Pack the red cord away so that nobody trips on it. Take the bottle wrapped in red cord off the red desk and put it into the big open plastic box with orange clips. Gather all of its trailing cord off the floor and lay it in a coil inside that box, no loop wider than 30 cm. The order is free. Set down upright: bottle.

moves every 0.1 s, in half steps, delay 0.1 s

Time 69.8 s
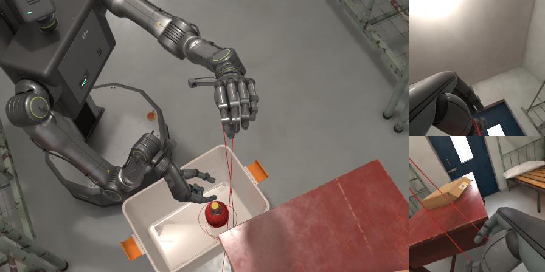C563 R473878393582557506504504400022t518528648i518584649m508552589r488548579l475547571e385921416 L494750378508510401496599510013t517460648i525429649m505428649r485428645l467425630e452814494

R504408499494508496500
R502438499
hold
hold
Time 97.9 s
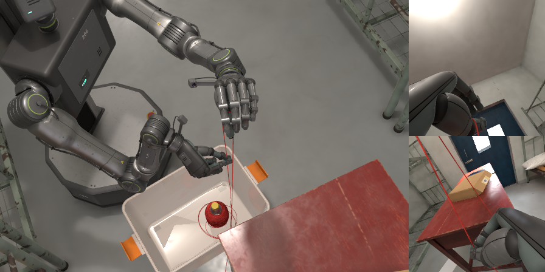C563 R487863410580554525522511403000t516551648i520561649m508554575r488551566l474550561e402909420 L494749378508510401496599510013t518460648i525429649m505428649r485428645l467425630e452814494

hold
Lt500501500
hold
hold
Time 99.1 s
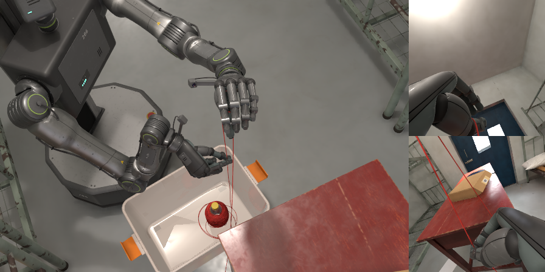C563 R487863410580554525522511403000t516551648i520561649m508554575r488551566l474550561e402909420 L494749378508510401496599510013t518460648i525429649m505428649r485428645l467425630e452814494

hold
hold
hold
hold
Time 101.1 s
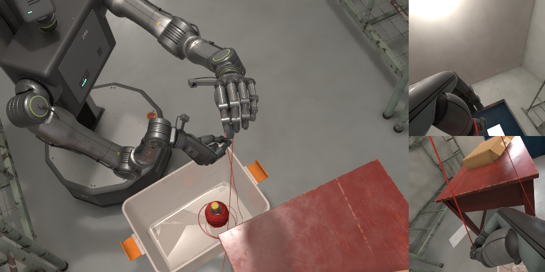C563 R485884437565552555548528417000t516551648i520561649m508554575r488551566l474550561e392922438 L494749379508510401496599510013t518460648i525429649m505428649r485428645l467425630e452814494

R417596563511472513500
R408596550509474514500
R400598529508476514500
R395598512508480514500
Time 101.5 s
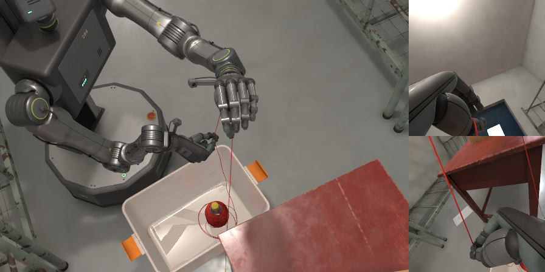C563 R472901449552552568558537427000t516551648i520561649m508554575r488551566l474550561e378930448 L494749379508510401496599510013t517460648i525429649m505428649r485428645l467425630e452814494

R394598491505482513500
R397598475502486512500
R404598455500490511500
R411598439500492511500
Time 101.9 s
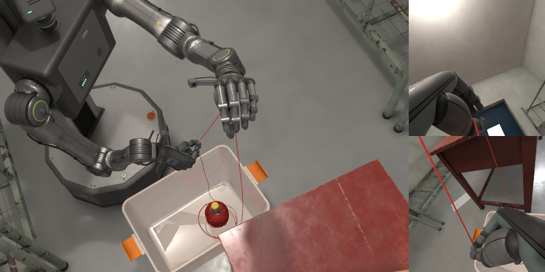C563 R454917449541553574562543435000t516551648i520561649m508554575r488551566l474550561e358938446 L494749379508510401496599510013t517460648i525429649m505428649r485428645l467425630e452814494

R424598424497496510500 Lt500501500
R437598413496500508500
R455596404494506507500 Lt501500500
R473596399493508505500
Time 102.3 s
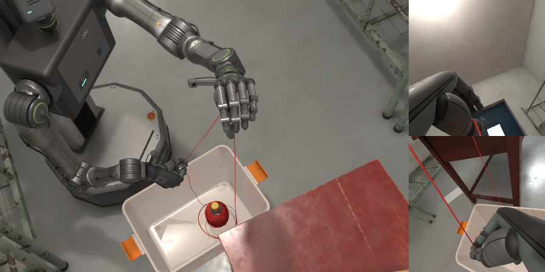C563 R441933438536556575562546436000t516551648i520561649m508554575r488551566l474550561e337940432 L494750378508510401496599510014t517460648i525429649m505428649r485428645l467425630e452814494

R493596396493512505500
R510596396491514504500
R529596401490516502500
R547598408489518500500
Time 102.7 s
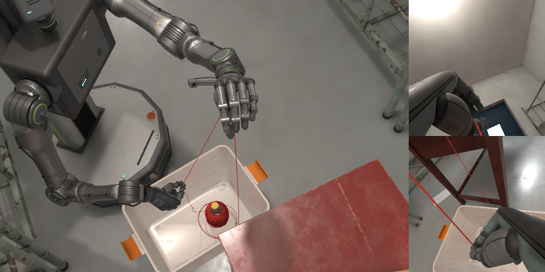C563 R439950421538559571557546432000t516551648i520561649m508554575r488551566l474550561e325938419 L494749378508510401496599510014t518460648i525429649m505428649r485428645l467425630e452814494

R564598420489520500500
R578596434489520498500
R591596453489522498500
R599596469488522496500 Lt500499500
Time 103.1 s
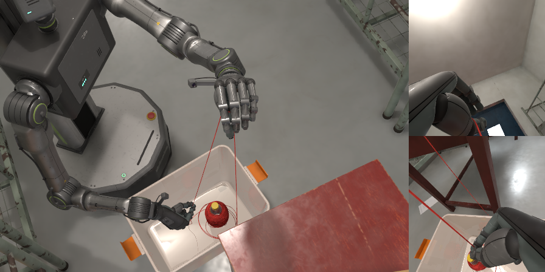C563 R448966406544563564550542425000t516551648i520561649m508554575r488551566l474550561e330937416 L494750378508510401496599510014t518460648i525429649m505428649r485428645l467425630e452814494

R603594489490522495500
R603592506490520495500
R596586524492518495500 Lt499500500
R588578535491516493500
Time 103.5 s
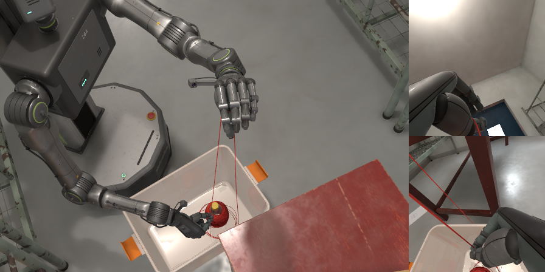C563 R465983401552564556543538418000t516551648i520561649m508554575r488551566l474550560e344938422 L494750378508510401496599510013t518460648i525429649m505428649r485428645l467425630e452814494

R573566541493514492500
R559554542493512494500
R538534533
R521516522
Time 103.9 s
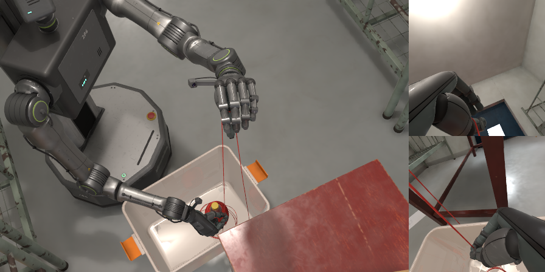C563 R477995405558564550538533414000t516551648i520561649m508554575r488551566l474550561e356937429 L494749379508510401496599510013t517460648i525429649m505428649r485428645l467425630e452814494

hold
hold
hold
hold
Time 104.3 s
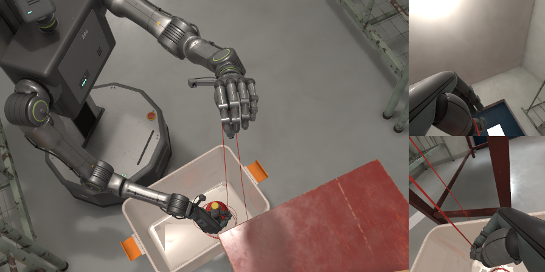C563 R480997408560564548536532413000t516551648i520561649m508554575r488551566l474550560e358937432 L494749378508510401496599510013t517460648i525429649m505428649r485428645l467425630e452814494

Lt501501500
Rt505533485i506468484
Rt504517492i503483492m500499504r500499502l501499502
Rt502490499i499509500m500497509r500499504l501499504
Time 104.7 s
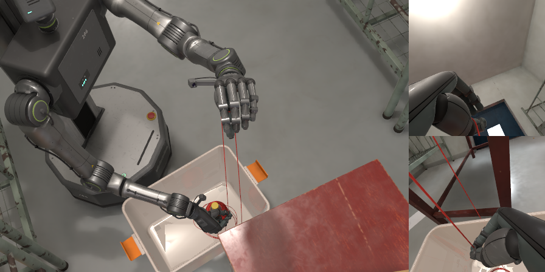C563 R480997408560564548536532412000t516551648i520561650m508554575r488551566l474550560e358937432 L494749379508510401496599510014t518460648i525429649m505428649r485428645l467425630e452814494

Rt502481500i498521500m500499508r500499507l500499506 Lt500499500
Rt501479501i498522500m500500505r500499506l500499505
Rt500485500m500500503r500499503
Rm500500503r500500502l500500502
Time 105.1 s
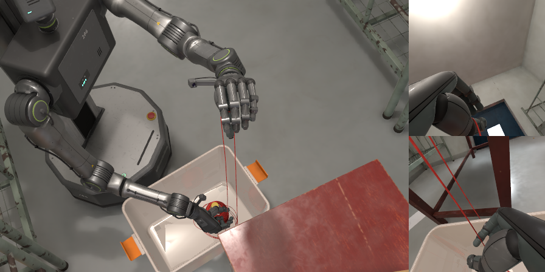C563 R480997408560564548536532412014t518534648i518579649m508552584r488549574l474548567e358937432 L494749378508510401496599510013t518460648i525429649m505428649r485428645l467425630e452814494

Rt500498500i500501500m500500503r500500502l500500502
Rm500500503r500500502
Rr500500502
Rr500499502l501499501
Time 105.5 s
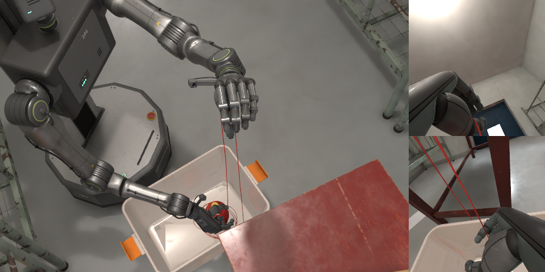C563 R480997408560564548536532412023t518527648i518584649m508551587r488549576l474548569e358937432 L494749378508510401496599510013t518460648i525429649m505428649r485428645l467425630e452814494

hold
Rr500499501l501499501
hold
R495494498
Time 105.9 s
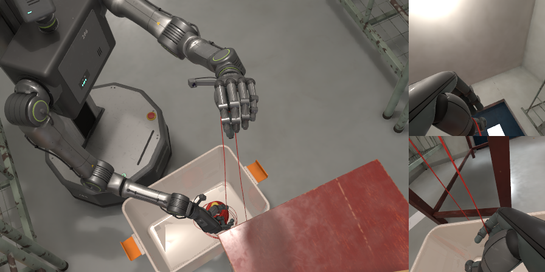C563 R480997408560564548536532412023t518528648i518584649m508551588r488548578l475547570e358937432 L494749379508510401496599510013t518460648i525429649m505428649r485428645l467425630e452814494

R480482486497502499500
R464464473497504497500
R446438458496508495500
R442414453494508496500
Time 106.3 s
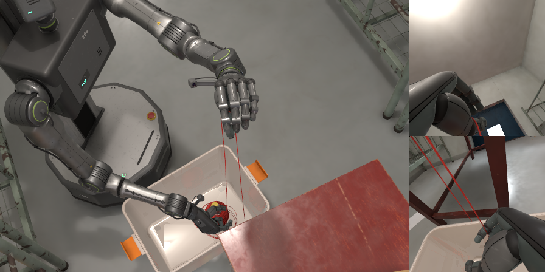C563 R478995406560564547535531412023t518528648i518584649m508551588r488548578l475546571e355937432 L494750378508510401496599510013t518460648i525429649m505428649r485428645l467425630e452814494

R448390460493510494500
R465372470493510492500
R482360481491512493500
R496352489491512493500
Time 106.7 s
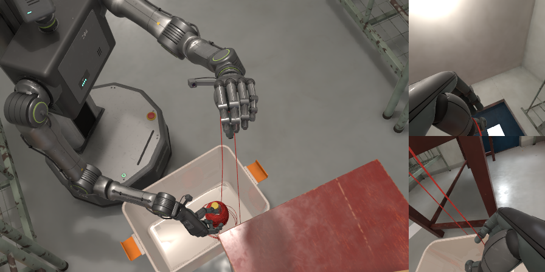C563 R469979399565564541531527409023t518528648i518584649m508551588r488548578l475546571e345939430 L494749378508510401496599510013t518460648i525429649m505428649r485428645l467425630e452814494

R502350495491512493500
R505350496493512492500
R506350498493512492500
R506348498493512492500
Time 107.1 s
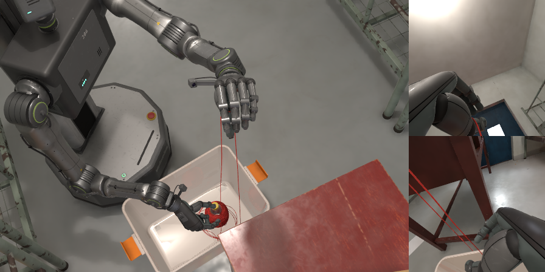C563 R469956397570563533525521406023t518528648i518584649m508551588r488548578l475546571e345939429 L494749379508510401496599510013t518460648i525429649m505428649r485428645l467425630e452814494

R507348497491512493500
R506348498491512493500
R507348497491512493500
R507348497491512493500
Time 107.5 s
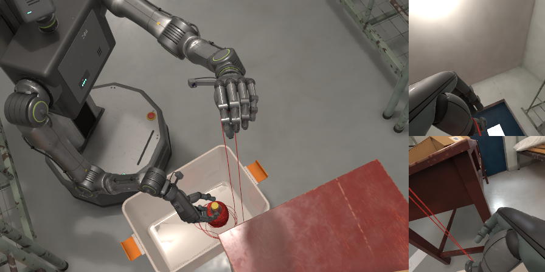C563 R470931395575562525519516403023t518528648i518584649m508551588r488548578l475546571e352937427 L494749378508510401496599510013t518460648i525429649m505428649r485428645l467425630e452814494

R507348497491512493500
R506348498491514493500
R506348500491514493500
R506350500491512493500
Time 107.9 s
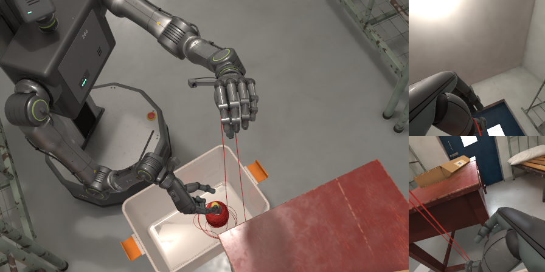C563 R471907394578560516513510401023t518528648i518584649m508551588r488548578l475546571e365933423 L494750378508510401496599510013t518460648i525429649m505428649r485428645l467425630e452814494

R507350497491512493500
R507354497492512495500
R506362498492512495500
R504374500493510494500
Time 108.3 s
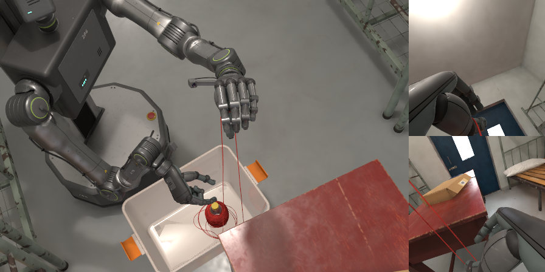C563 R472883393582557508506505400023t518528648i518584649m508551588r488548578l475546571e381924418 L494750378508510401496599510013t518460648i525429649m505428649r485428645l467425630e452814494

R504388500493508494500
R504408500494508496500
R502440499
hold
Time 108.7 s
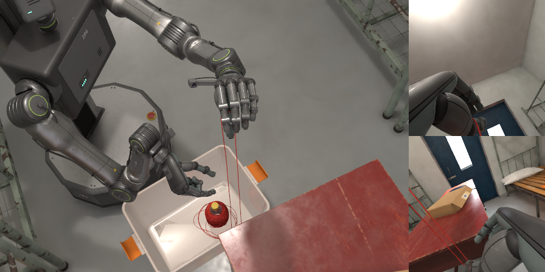C563 R473864392584555501501501400023t518528648i518584649m508551588r488548578l475546571e394913413 L494749378508510401496599510013t518460648i525429649m505428649r485428645l467425630e452814494

hold
R499496503
hold
hold
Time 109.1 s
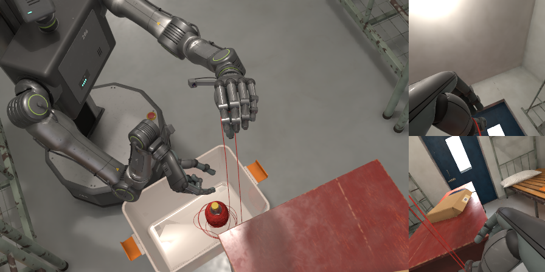C563 R474861392584555500499501400023t518528648i518584649m508551588r488548578l475546571e397910412 L494749378508510401496599510013t518460648i525429649m505428649r485428645l467425630e452814494

hold
hold
hold
hold
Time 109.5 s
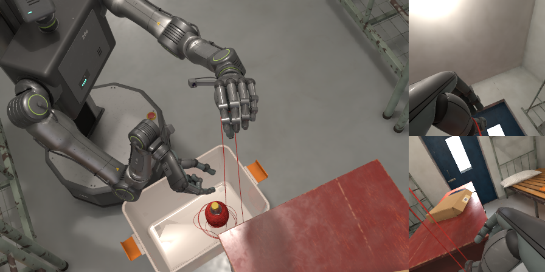C563 R474861392584555500499501400023t518528648i518584649m508551588r488548578l475546571e397910413 L494749378508510401496599510013t518460648i525429649m505428649r485428645l467425630e452814494

hold
hold
hold
hold
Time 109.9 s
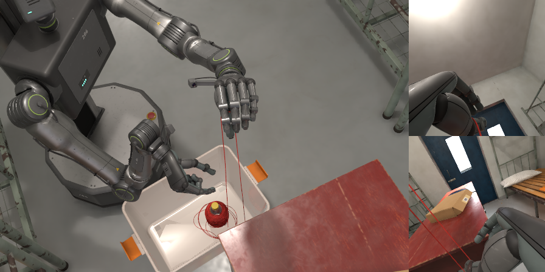C563 R474861392584555500499501400023t518528648i518584649m508551588r488548578l475546571e397910413 L494749378508510401496599510013t518460648i525429649m505428649r485428645l467425630e452814494

hold
hold
hold
hold
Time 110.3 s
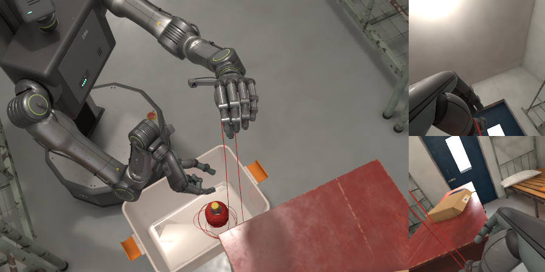C563 R474861392584555500499501400023t518528648i518584649m508551588r488548578l475546571e397910413 L494749378508510401496599510013t518460648i525429649m505428649r485428645l467425630e452814494

hold
hold
hold
hold
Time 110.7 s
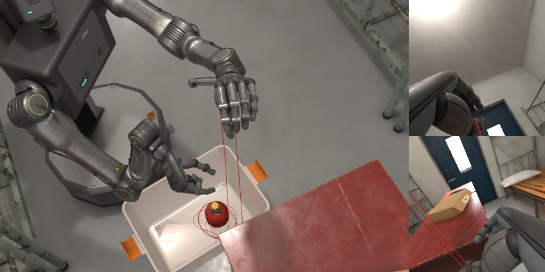C563 R474861392584555500499501400023t518528648i518584649m508551588r488548578l475546571e397910413 L494749378508510401496599510013t518460648i525429649m505428649r485428645l467425630e452814494

hold
hold
hold
hold
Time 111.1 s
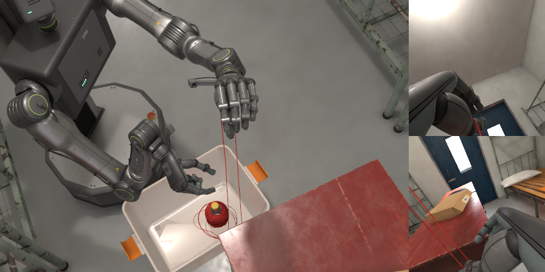C563 R474861392584555500499501400023t518528648i518584649m508551588r488548578l475546571e397910413 L494749378508510401496599510013t518460648i525429649m505428649r485428645l467425630e452814494

hold
hold
hold
hold
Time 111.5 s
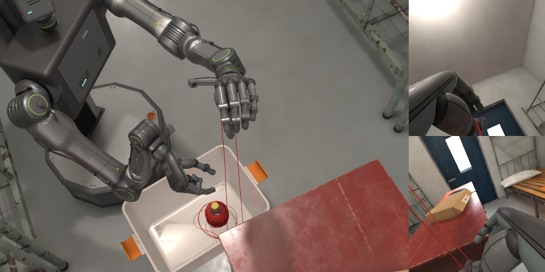C563 R474861392584555500499501400023t518528648i518584649m508551588r488548578l475546571e397910413 L494749378508510401496599510013t518460648i525429649m505428649r485428645l467425630e452814494

hold
hold
hold
hold
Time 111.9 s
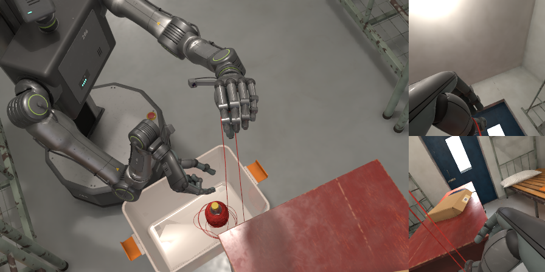C563 R474861392584555500499501400023t518528648i518584649m508551588r488548578l475546571e397910413 L494749378508510401496599510013t518460648i525429649m505428649r485428645l467425630e452814494

hold
hold
hold
hold
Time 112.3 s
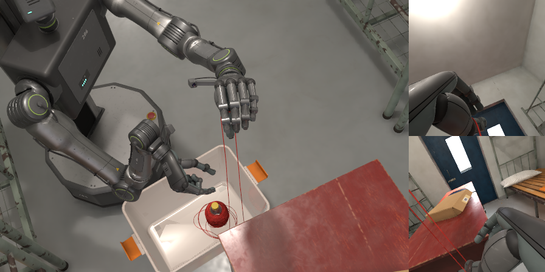C563 R474861392584555500499501400023t518528648i518584649m508551588r488548578l475546571e397910413 L494749378508510401496599510013t518460648i525429649m505428649r485428645l467425630e452814494

hold
hold
hold
hold
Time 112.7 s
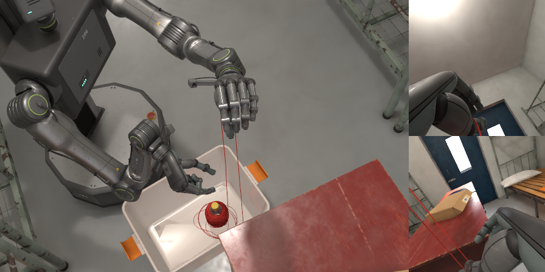C563 R474861392584555500499501400023t518528648i518584649m508551588r488548578l475546571e397910413 L494749378508510401496599510013t518460648i525429649m505428649r485428645l467425630e452814494

hold
hold
hold
hold
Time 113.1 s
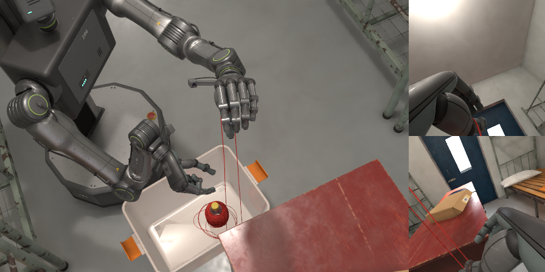C563 R474861392584555500499501400023t518528648i518584649m508551588r488548578l475546571e397910413 L494749378508510401496599510013t518460648i525429649m505428649r485428645l467425630e452814494

hold
hold
hold
hold
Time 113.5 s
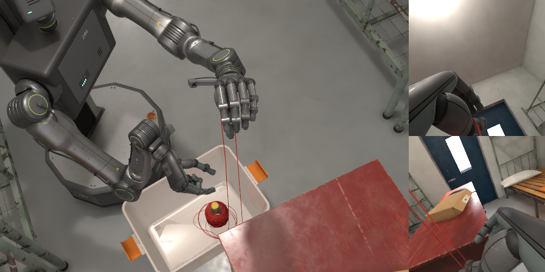C563 R474861392584555500499501400023t518528648i518584649m508551588r488548578l475546571e397910413 L494749378508510401496599510013t518460648i525429649m505428649r485428645l467425630e452814494

hold
hold
hold
hold
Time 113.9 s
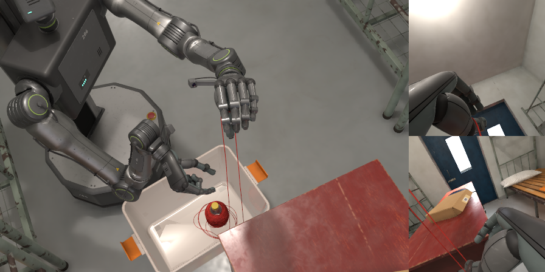C563 R474861392584555500499501400023t518528648i518584649m508551588r488548578l475546571e397910413 L494749378508510401496599510013t518460648i525429649m505428649r485428645l467425630e452814494

hold
hold
hold
hold
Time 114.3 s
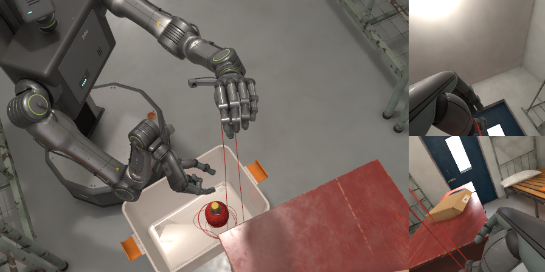C563 R474861392584555500499501400023t518528648i518584649m508551588r488548578l475546571e397910413 L494749378508510401496599510013t518460648i525429649m505428649r485428645l467425630e452814494

hold
hold
hold
hold
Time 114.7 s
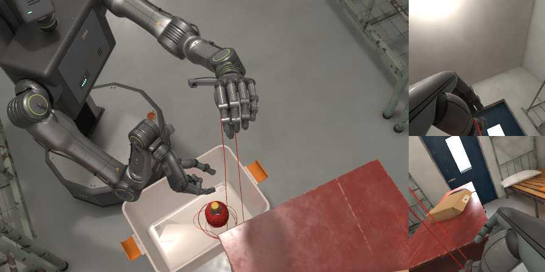C563 R474861392584555500499501400023t518528648i518584649m508551588r488548578l475546571e397910413 L494749378508510401496599510013t518460648i525429649m505428649r485428645l467425630e452814494

hold
hold
hold
hold
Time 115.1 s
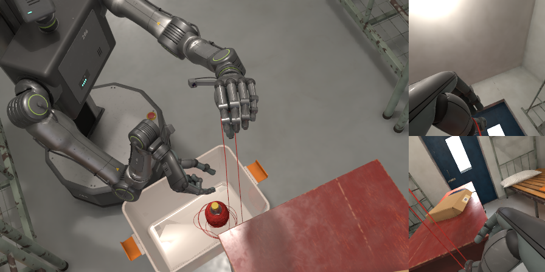C563 R474861392584555500499501400023t518528648i518584649m508551588r488548578l475546571e397910413 L494749378508510401496599510013t518460648i525429649m505428649r485428645l467425630e452814494

hold
hold
hold
hold
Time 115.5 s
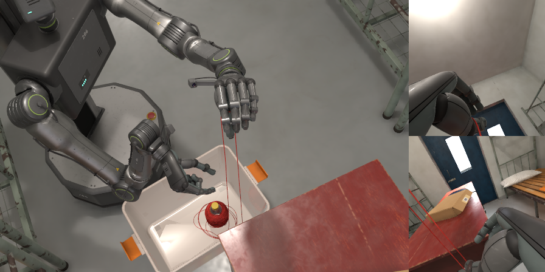C563 R474861392584555500499501400023t518528648i518584649m508551588r488548578l475546571e397910413 L494749378508510401496599510013t518460648i525429649m505428649r485428645l467425630e452814494

hold
hold
hold
hold
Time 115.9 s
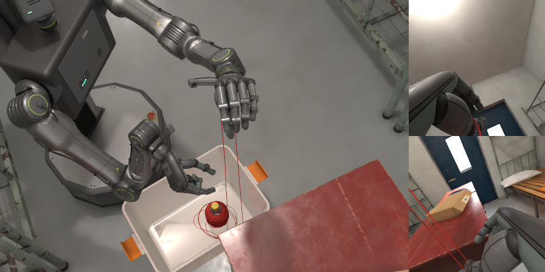C563 R474861392584555500499501400023t518528648i518584649m508551588r488548578l475546571e397910413 L494749378508510401496599510013t518460648i525429649m505428649r485428645l467425630e452814494

hold
hold
hold
hold
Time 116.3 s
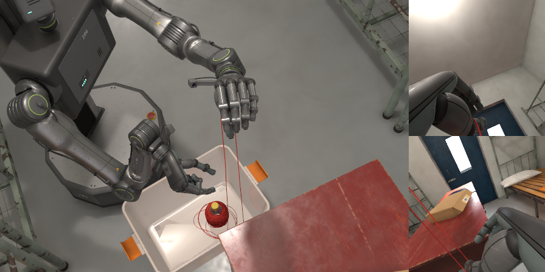C563 R474861392584555500499501400023t518528648i518584649m508551588r488548578l475546571e397910413 L494749378508510401496599510013t518460648i525429649m505428649r485428645l467425630e452814494

hold
hold
hold
hold
